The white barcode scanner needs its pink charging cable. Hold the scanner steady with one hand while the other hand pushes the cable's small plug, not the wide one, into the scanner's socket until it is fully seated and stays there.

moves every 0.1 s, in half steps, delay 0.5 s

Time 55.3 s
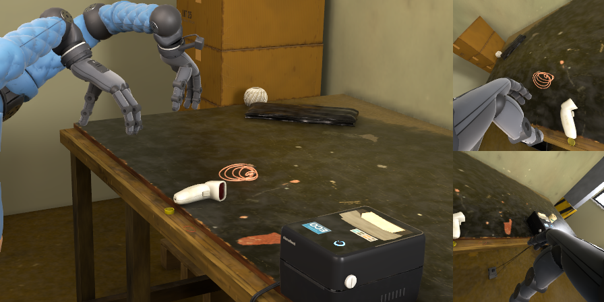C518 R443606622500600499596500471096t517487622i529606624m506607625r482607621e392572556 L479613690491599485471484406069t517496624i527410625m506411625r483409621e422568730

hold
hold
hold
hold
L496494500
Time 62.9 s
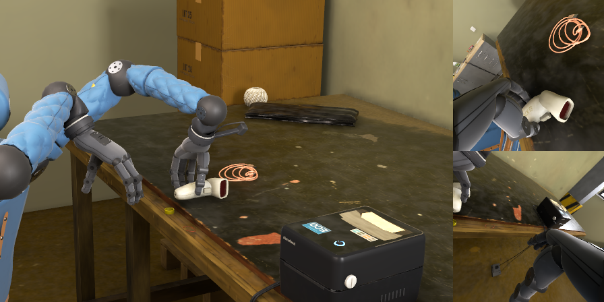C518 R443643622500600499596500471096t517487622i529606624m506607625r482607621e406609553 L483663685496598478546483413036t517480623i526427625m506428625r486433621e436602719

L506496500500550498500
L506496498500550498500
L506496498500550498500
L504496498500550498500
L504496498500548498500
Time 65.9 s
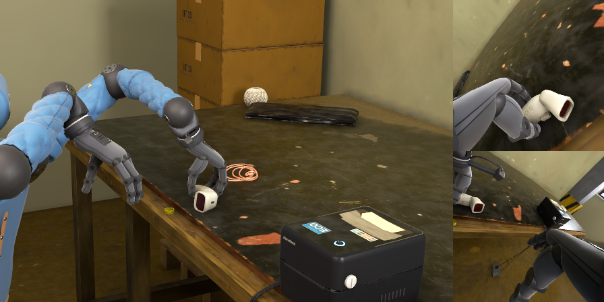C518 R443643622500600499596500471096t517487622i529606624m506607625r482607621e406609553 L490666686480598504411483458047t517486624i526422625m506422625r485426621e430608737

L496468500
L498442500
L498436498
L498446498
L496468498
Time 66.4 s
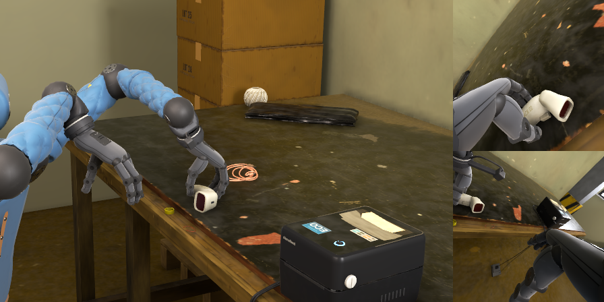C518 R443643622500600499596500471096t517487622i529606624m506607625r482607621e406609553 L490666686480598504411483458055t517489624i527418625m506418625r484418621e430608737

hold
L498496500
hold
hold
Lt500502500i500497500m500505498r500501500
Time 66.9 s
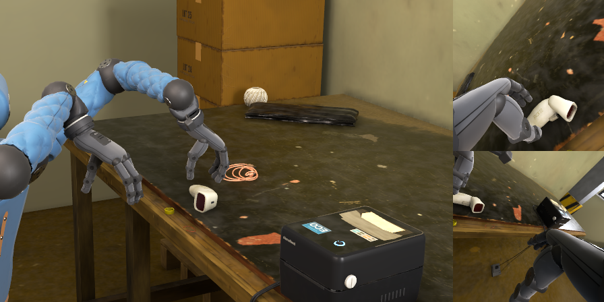C518 R443643622500600499596500471096t517487622i529606624m506607625r482607621e406609553 L490653686480598504411483458055t517489624i527418625m506418625r484418621e427603735

Lt500509501i501489501m500518489r501515495
Lt500518500i502483500m500531472r503534478
Lt500520498i501484499m500531459r502537459
Lt500515497i501488498m500517466r501524453
Lm500507480r500509472
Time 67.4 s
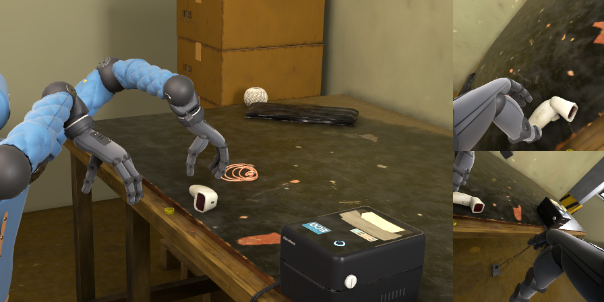C518 R443643622500600499596500471096t517487622i529606624m506607625r482607621e406609553 L490653686480598504411483458055t517489624i527418625m506418625r484418621e427603735

Lt500503499m500501492
Lm500501496r500500495
hold
hold
hold
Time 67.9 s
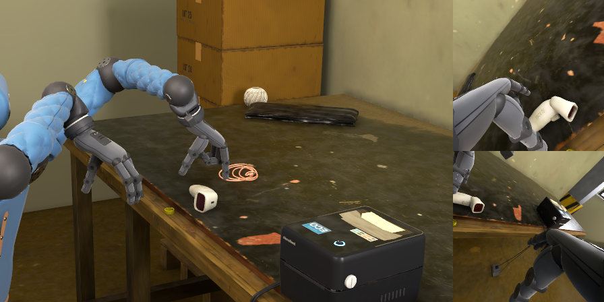C518 R443643622500600499596500471096t517487622i529606624m506607625r482607621e406609553 L490653686480598504411483458069t517511622i529396624m506455581r487460574e427603735

Rt500502501i500498501m500497500r500497500 L505500514502484498500t500491502i500502501
Rt500503501m500499500r500496500 L514502529502468494500t500485502i499508501
Rt500512503i500494502m500497501 L521502538503458492500t500484498i499512501e511504491
Rt500502501i500498501m500497500 L523500544503450490500t500488494i499510500e515504485
L524502546503448490500t500489487i499506498
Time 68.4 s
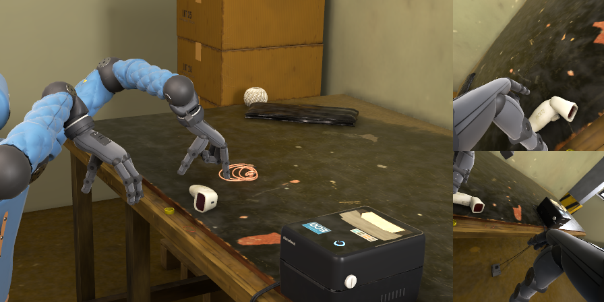C518 R443643622500600499596500471096t517487622i529606624m506607625r482607621e406609553 L490653686480598504411483458071t517513622i529395624m506456575r487460566e427603735

R502498502500498498500 L524502546503450490500t500488487i499507493
R519500520502490496500e498494504 L522502546505450492500t500489490i499511486
R541504539506480494500e503496516 L524502546505448492500t500490495i499511485
R558506555509472493500e514514521 L524502546505448490500t500491498i499510490
R567510563509468491500 L524504546505450490500t500488500i499510497
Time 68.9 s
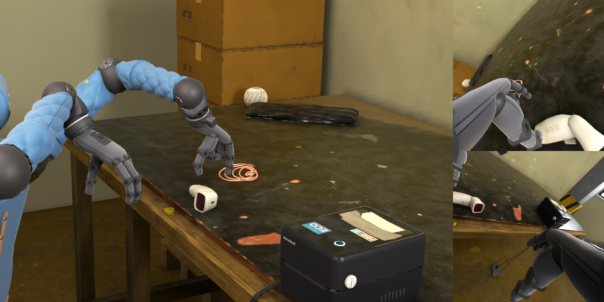C518 R443643622500600499596500471091t517494624i529601625m506603625r482603621e406609553 L496654695485599500430489429045t517494619i528409626m506456575r487460566e428604734

R571510568511466489500 L525504544503450490500i499510499
R573508568511464489500e522528532 L523502544503450490500i499512500
R573510566511464489500e511510535 L523502544505450490500i499511500
R571508566511466487500e511514537 L521502544505450490500t500498500i499505500
R573508566511466487500e520530548 L521508542503450492500t500503499i500502499
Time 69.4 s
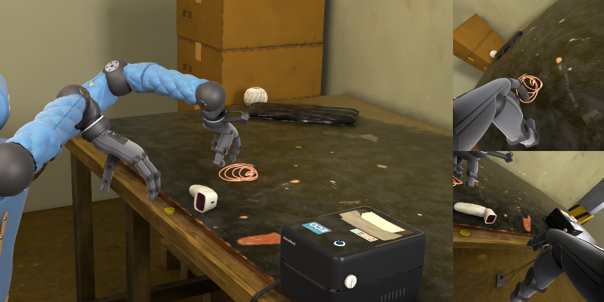C518 R453645632504600504599497487094t517491623i529601625m506602625r482603621e407609556 L503656708494600498471496404020t517477607i527425609m506456575r487460566e432604729

R571508566511466489500e518532554 L521510538503450492500t501500498i500506497m500500498r500500499
R564506559511470489500e516532557 L521518540505454490500t500500499i500502500m500500499r500500501
R554506550509474491500 L523528540505460492500t500497501i500500501m500500501r500500501
R543506539507478492500 L517526533502468494500t500499500i500500501m500500501r500500501
R532504531506484494500 L510520523502476494500t501494498i500506497m500500498r500500497
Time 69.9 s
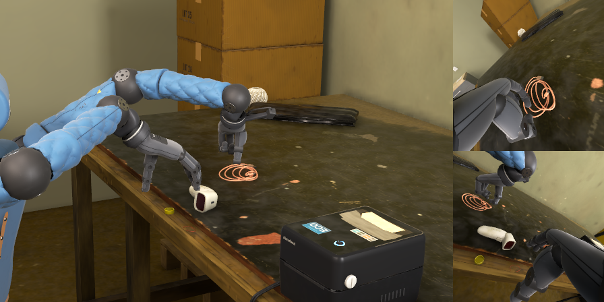C518 R474648651509598515597488519094t517491623i529601625m506602625r482603621e411615566 L511658721503600499519499402004t517468608i525439609m506456575r487460566e438608723

R515498515504492494500 L501508510502486496500t500499500i500501500m500500499r500500499e521550488
Li500497501m500500501
Lr500500502
Lm500500501r500500501
hold
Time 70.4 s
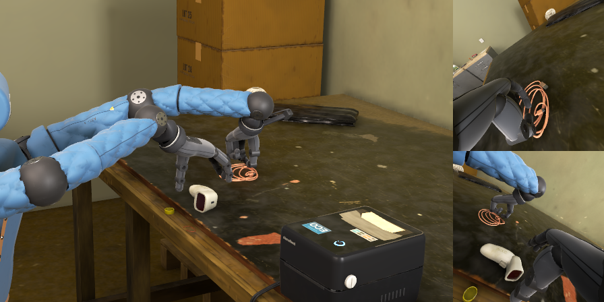C518 R490650667511596525588479543094t517491623i529601625m506602625r482603621e415625584 L518665732509599504556498417001t518467607i525443608m506456574r487460566e449621713

L494498500
hold
R492494497
hold
hold
hold
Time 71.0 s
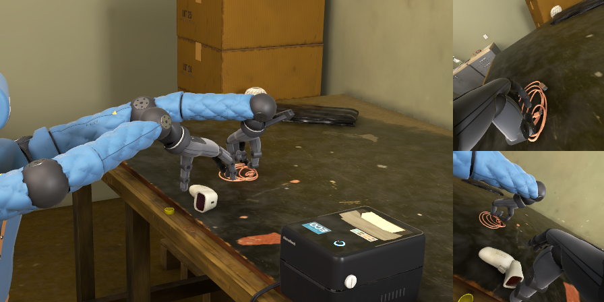C518 R491650667512596526587477544094t517491623i529601625m506602625r482603621e415625584 L518665732509599505558499418002t517467607i525441609m506456575r487460567e450624713

R500520504t500507501i500497500m500495500r500495500 L498514498498496500500
R501540508t500512501i499491500m500489500r501490500 L500528498498492500500e520546479
R503546508500500502500t500513500i499491499m500488500r501488500 L498526500500494500500
R501538508t500509499m500488500r501488500 L494514502500496500500
R498528506t500509499i500494499m500488500r501488500 L492502499
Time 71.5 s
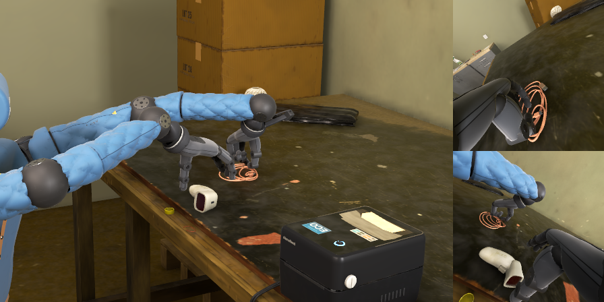C518 R491650667512596526587477544094t517491623i529601625m506602625r482603621e415625583 L518665732509599505558499418002t517467607i525441609m506456575r487460567e450624714

R498520502t500512500i499490500m500488500r501488500 L492502497
R500516502t500513500i499488500m500488500r501488500 L494502498
R498516504t500511500i499489500m500488500r501488500
R496510502t500501500i500496500m500495500r500495500
Rt500496500i500501500m500495500r500495500
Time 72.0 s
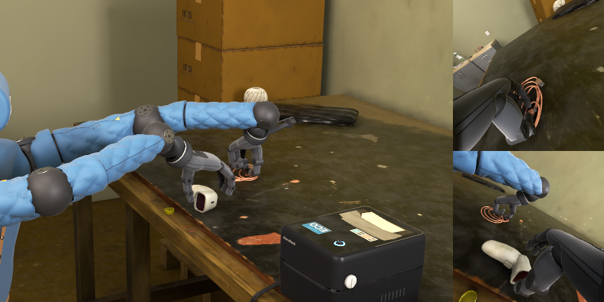C518 R492661670511596526587478544064t517507623i527590625m506586625r484586621e417630585 L519671733509599504561498421002t517467607i525441609m506456575r487460567e452629713

Rt501508499i500494499m500499499r500499500
R496500500t502521496i499488498m500496498
Rt503530493i499483498m500495498r500501500
hold
Rt504528493i498479497m500493498r500498500 L490496499
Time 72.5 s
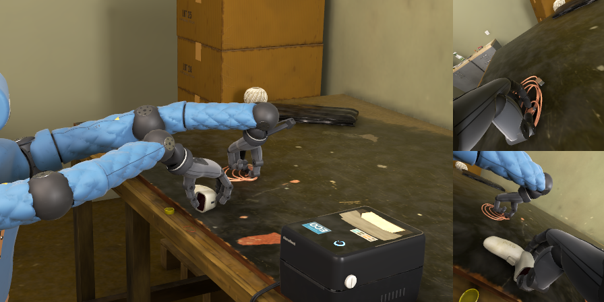C518 R492664670511596526587478544045t516515624i527582625m506572625r485572621e417632585 L519671732509599504561498421002t517467607i525441609m506456575r487460567e452630713

L488496497
Ri498478496
hold
Rt504525494i498480497m500494499
Rt504519496i499484498m500497499
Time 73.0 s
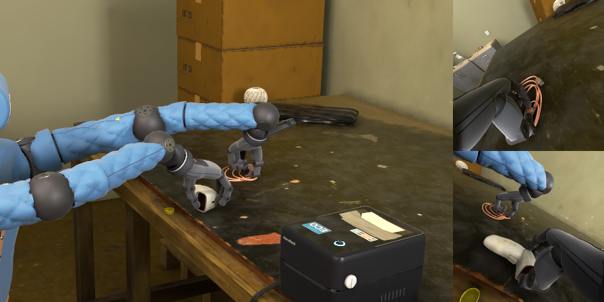C518 R492665670511596526587478544041t515519623i527583625m506570624r485572621e417632586 L519671732509599504561498421002t517467607i525441609m506456575r487460567e452630713

hold
Rm500497499
Lt500495500i500505500
hold
Rt503521496i498483498 Lt500495500i500505500
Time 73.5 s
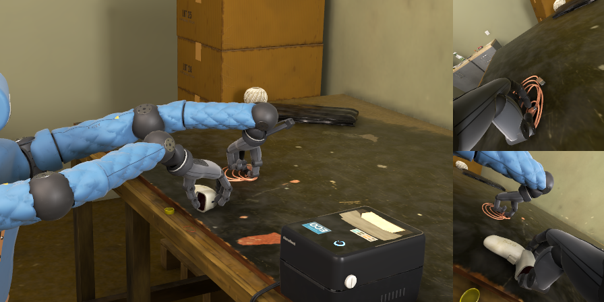C518 R492665670511596526587478544040t515518623i527582625m506569624r485569621e417632586 L519671732509599504561498421002t517467607i525441609m506456575r487460567e451629714

Rt503524495i498481498m500496500 Lt500499499i500502499
Rt504527493i498479497m500495499 Lt501496498i500504497m500500498r500500498
Rt504528493 L494498500i500505497m500500497r500500497
Rt503522496i498482498m500496499 Lt501494497i500506497m500500497r500500497
Rt503519496i498483498m500497499 Lm500500497r500500497
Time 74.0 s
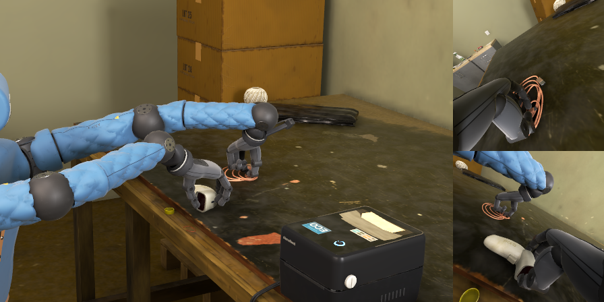C518 R492665670511596526587478544041t516518623i527582625m506569624r485569621e417632586 L519671732509599504561498421000t517464608i525444610m506456575r487460567e451629714

Lt501493497m500500497r500500497
Li499507496m500500497r500500497
Lt501492496m500500497
Lt501491496i499508495m500500497r500499498
R496498498
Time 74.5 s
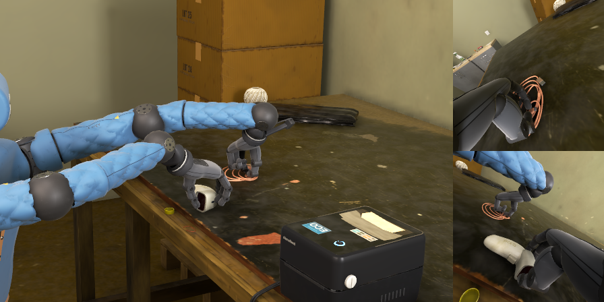C518 R492665670511596526587478544041t516518623i527582625m506569624r485569621e417632586 L519671732509599504561498421000t517464608i525444609m506456572r487460563e451629714

L494496500t502490495i499509494m500500497r500499498
R496500498 L494494500
hold
R496502500t503523495i498481497 L494494498i499509495m500499498r500499498
Rt504525494i498480497m500495499 L494492498
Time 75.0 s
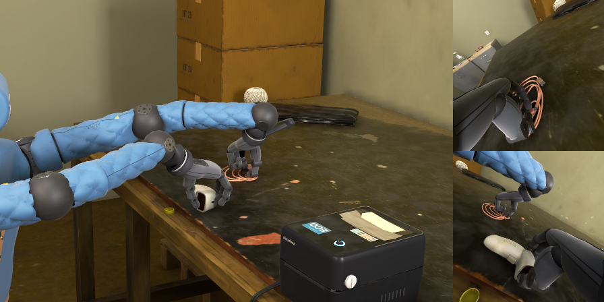C518 R492665670511596526587478544041t516518623i527582625m506569624r485569621e417632585 L519671732509599504561498421000t517464608i525444609m506456567r487459560e451629714

Rt504528493i498478497 L494492498
L494490498
Ri498478496 L494484498
L490470497500504500500
L484448495500512500500e488466505
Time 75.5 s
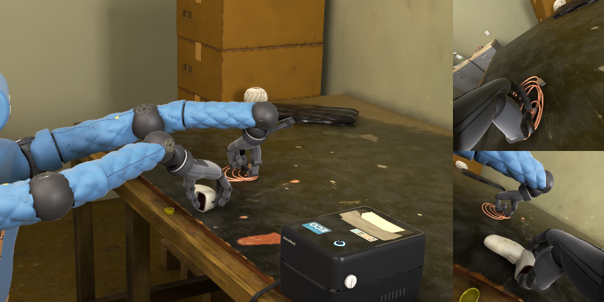C518 R492665670511596526587478544041t516518623i527582625m506569624r485569621e417632585 L519671732509599504561498421000t517464608i525444609m506455564r487458557e451629714

Re502508506 L479430492500518500500e479448508
L475422490500522502500e475444506
L471432488500528502500e470448522
L463452485500538502500
L457476483500548504500
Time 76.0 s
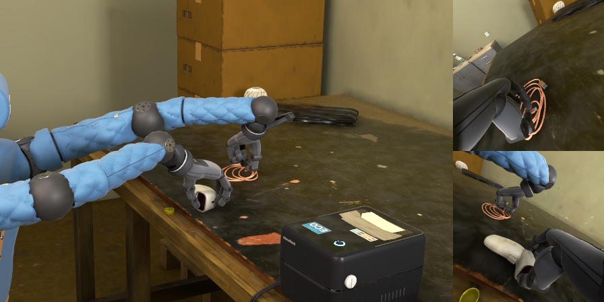C518 R492665670511596526587478544040t516518623i527582625m506568624r485569621e417632586 L518666732509599504559498420000t517464608i525444609m506455563r487458557e451627713

L455496480500554504500
L456508478500556504500
L454516476498556504500e454490555
L454518476498558506500e450484544
L452518476500558506500e454496547
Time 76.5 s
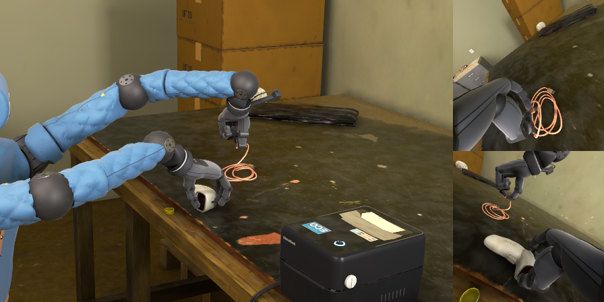C518 R492665670511596526587478544040t516518623i527582625m506568624r485569621e417632586 L509650728508600501529499404000t517464608i525444609m506455563r487458557e438610727

L454520478500556504500
L454520478498556504500
L454520476498558506500
L454518476500558506500
L456518478500556504500
